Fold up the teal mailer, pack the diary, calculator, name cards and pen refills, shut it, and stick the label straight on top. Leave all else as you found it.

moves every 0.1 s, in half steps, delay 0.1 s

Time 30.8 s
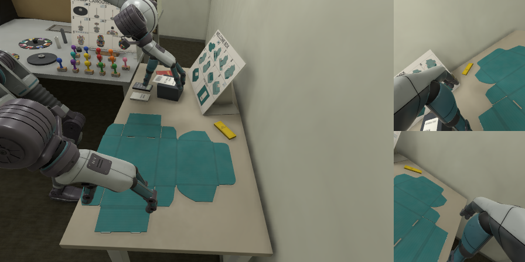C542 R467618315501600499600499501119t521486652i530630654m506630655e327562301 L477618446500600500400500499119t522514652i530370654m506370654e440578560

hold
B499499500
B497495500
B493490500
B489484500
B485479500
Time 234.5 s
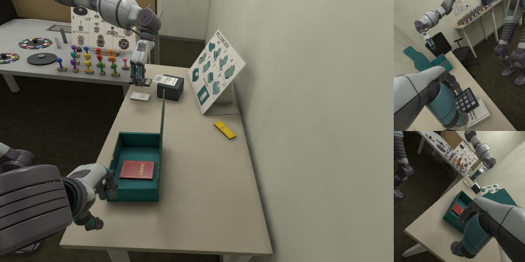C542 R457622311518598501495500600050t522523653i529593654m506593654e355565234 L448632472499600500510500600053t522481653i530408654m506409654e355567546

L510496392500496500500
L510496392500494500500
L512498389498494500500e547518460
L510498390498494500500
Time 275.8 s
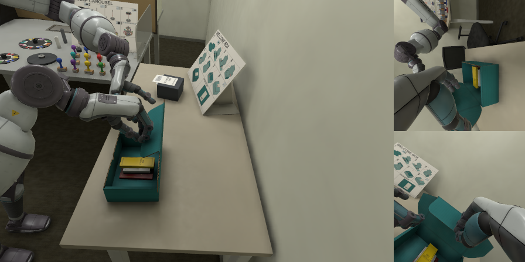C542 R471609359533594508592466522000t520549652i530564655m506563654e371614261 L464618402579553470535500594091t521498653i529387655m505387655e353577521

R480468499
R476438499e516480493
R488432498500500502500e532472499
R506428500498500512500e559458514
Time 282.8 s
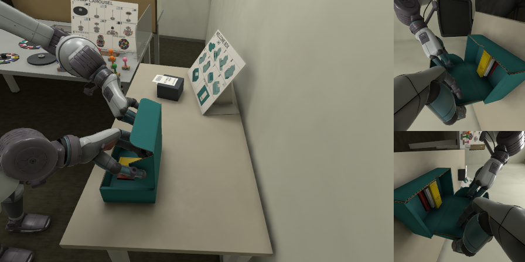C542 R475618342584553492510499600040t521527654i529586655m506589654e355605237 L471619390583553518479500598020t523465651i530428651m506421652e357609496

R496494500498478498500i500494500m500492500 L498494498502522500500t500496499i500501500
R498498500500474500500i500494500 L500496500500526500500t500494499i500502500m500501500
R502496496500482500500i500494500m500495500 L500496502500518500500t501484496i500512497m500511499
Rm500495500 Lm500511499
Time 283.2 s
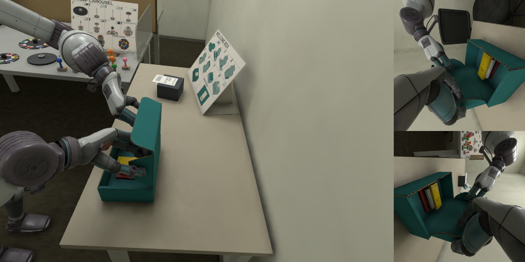C542 R474617343585553503496500600033t522526654i529578655m506580655e357599232 L470618389585553506493500600017t523463651i530430651m506422652e358603501

Rt500504499i500498499m500498500 Lt500486496i500510498m500510499
Rt500510498i500497498m500500499 Lt500488496i500508498m500507499
Rt501518496i500492497m500498498 Lt500487496i499509498m500506499
Rt501526493i500487495m500495497 Lt500485496i499510498m500505500
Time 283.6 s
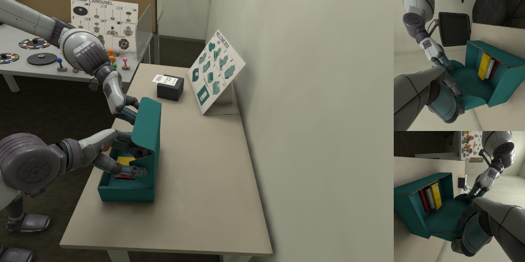C542 R474617342585553504495500600026t522528653i529573653m506577654e357596231 L470618389585553505494500600000t524457650i530438651m506435651e358601503

Rt501526492i500487495m500494497 Lt500484495i499511497m500505500
Rt501521494i500490497m500494499 Lt501481495i500513496m501505500
Lt501480494i500514495m501505500
Ri500491498m500496500 Lt501478493i500515494
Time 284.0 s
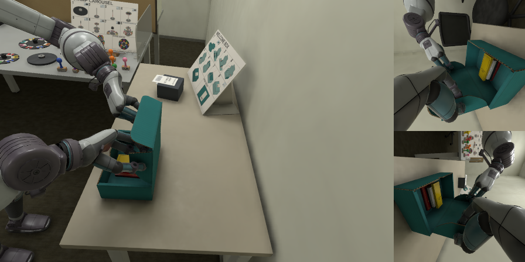C542 R474617342585553504495500600002t523545650i530564651m506570651e357596230 L470618390585553505494500600000t524458651i529439653m506440651e358601503

Rt501517494i499489496m500495499 Lt501477492i499516494m500505499
Rt500518494i499488496 Lt501476492
Rt501520494i499487496m500496500 Lt500475491
Rt501520493i500487495
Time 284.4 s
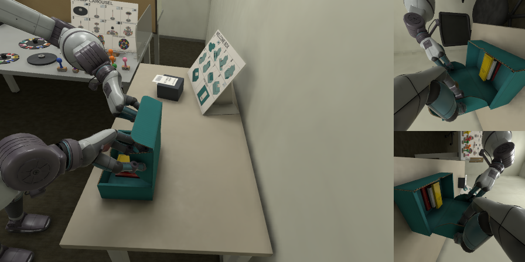C542 R474617342585553504495500600000t523544651i529563652m506565651e357596230 L470617390585553505494500600000t524460652i533441653m506442652e358601503

Rt501522493i500485494m501497500
Rt501523492i500485494m501497500
R490504506500502494500 L490508500500504496500
R476512511500504488500i500484493m500498499 L476516503500506488500
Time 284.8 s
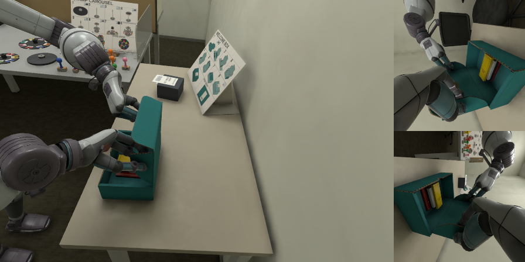C542 R474617342585553504495500600000t523544652i529562653m507563652e357596230 L470617390585553505494500600000t524460652i533441653m506442652e358601503

R465518515501506482500 L464522505501506484500t501474491i496515493m500502499
R462522513501506478500 L462526505501506482500
R464526509499504478500 L464528505501504482500
R466532503499502478500t501524491m500500501 L468530501499502480500
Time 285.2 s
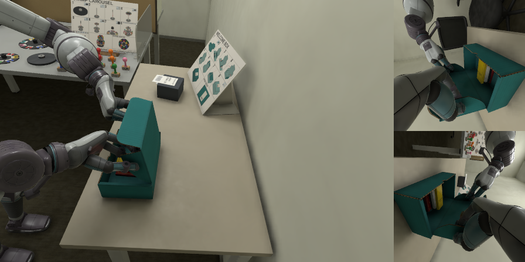C542 R468619344591541502498500600000t523543652i533561653m507562651e349605232 L464621391590543502498500600000t522458652i526440654m506442653e350604505

R468536501499502478500 L470534501499502480500
R470540501499500476500 L472538501499500480500
R474540501499500476500 L476540501499500480500
R476542499499500478500t504524491i496484492m500499499 L478542503499500480500
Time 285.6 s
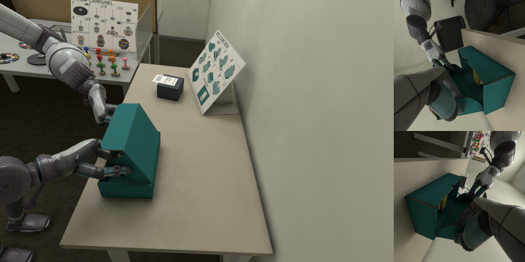C542 R462624344597525502499500600000t522544652i533561654m507562652e335614235 L458626391595530501499500600000t521458652i526439654m506442653e337611504

R480542495499502480500 L482540509501500482500
R484538489499502482500 L487536515501500484500t505476492i503518492m500502499
R490526490 L492524512502500490500
R496516492498502496500 L498514506
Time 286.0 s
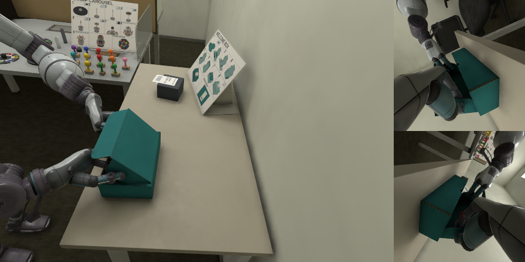C542 R458630342599512502499499600000t521545652i534562654m506564652e322622240 L454632393598517500500500600000t522457652i527439654m506440653e324620500

R500508494t506523491i495482491 L502506502500498500500
hold
L500504500
Rt506519494i497483492
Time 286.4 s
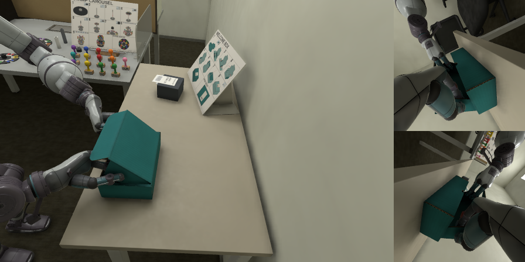C542 R458631342599510501499500600000t521545652i531562654m506564652e320623241 L454633393599516501499500600000t522457652i529439654m506439654e322621499

Rt503509498i499492497m500499500
Rt501500500i499500500m500499500
Rt500499500i499500500m500501500
R500504496t500501499m500499499 Lt504478491i500519491m501505497
Rm500499499
Rt500500499i500499499m500500499
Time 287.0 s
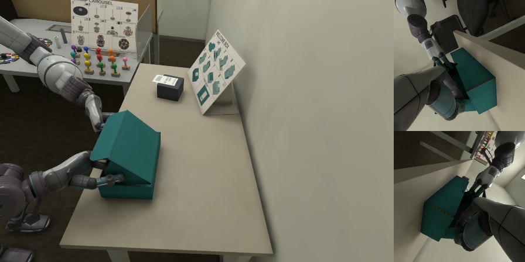C542 R458631342599511501499500600001t521544652i531564655m506566653e320623241 L454633393599516501499500600000t522457652i529440654m506439654e322621499

R498502498t500496500i500503499m500504500
Rt500497500i500504499m500505500
R476502499500500504500t500495501i500508499m500507501
R444504498500500512500t501498501i499509500
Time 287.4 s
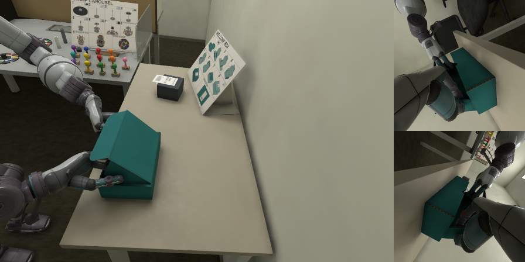C542 R458631341599511500499500600006t521541652i532567654m506569653e319623240 L454633393599516501499500600000t522457652i528440654m507439653e322621499

R422506499501500516500t501495501i499509501m500507501
R418504497501500518500t500494501i499508501m500507501
R437500472501500520500
R462492437501502526500t500499500i499502500m500502500 Lt505477492m500504499
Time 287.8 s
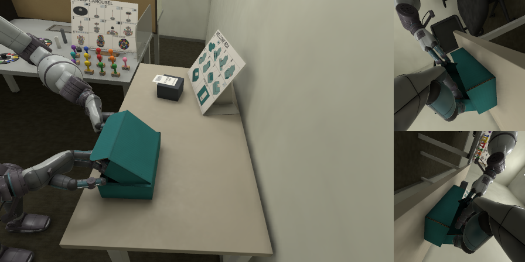C542 R444633341598521501499500600021t521536653i531578654m506577654e311620236 L454633393599516501499500600000t522457652i528440654m507439653e322621499

R489476426503508534500t500499500i499502500m500502500
R508460440508514542500t500501500
R521442463510524548500t500498500i500503500m500504500
R527430485512532552500t500499500i500501500m500502500
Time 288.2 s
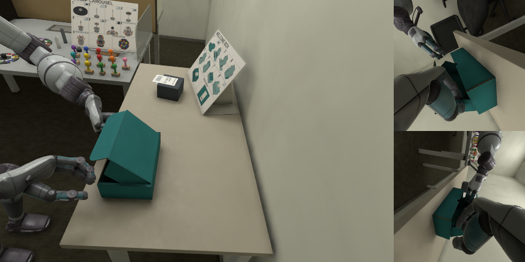C542 R439629328591542497505498600027t521534653i530581654m506581654e313605222 L454633393599516501499500600000t523458652i528440654m506440654e322621499

R528424497514536554500t500497500i500503500m500504500e599524536
R530422499514538556500t500499500i500501500m500501500e616524548
R532426503514538556500t500496500i500504500m500504500
R532430511514538554500t500499500i500501500m500501500
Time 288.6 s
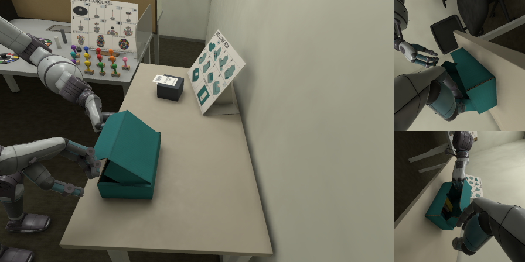C542 R443617326567573483529496596032t521532653i530584654m506585654e331606227 L454633393599516501499500600000t522458652i528440654m506439654e322621499

R529446531518544545500t500496500i500504500m500504500 Lt506480493m500503498
R526458553521552531500t500499500i500501500m500501500 Lt506478492i500519491m500504498
R525472571525558523500t500496500i500504500m500504500 Lt506477492
R523476579525560519500t500499500i500501500m499500500
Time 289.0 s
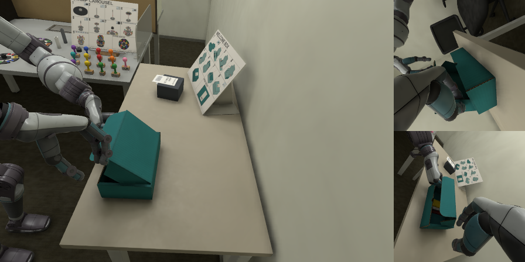C542 R447606331535591478558498582038t521529653i530587654m506588654e355610242 L454633393599516501499500600000t523458652i529440654m506439654e321621499

R523480581523562519500t500496500i500504500m500503500
R523482583523560519500t500499500i500501500m500501500
R523488585523560519500t500496500i500504500m500504500
R523496583521558519500t500495500i500504500m500504500
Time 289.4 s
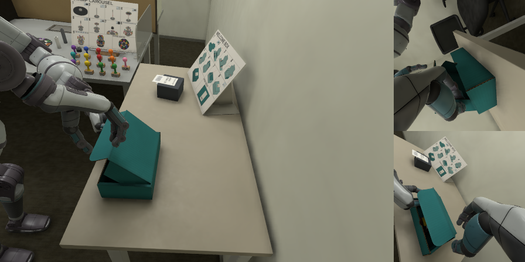C542 R450603347512598485586497550044t521526653i530590654m506590654e370618267 L454633393599516501499500600000t523458652i530441654m506439654e321621499

R521518585517552521500
R519538589513546522500e530514609
R513538568507532518500e521506567
R507520534e513498526
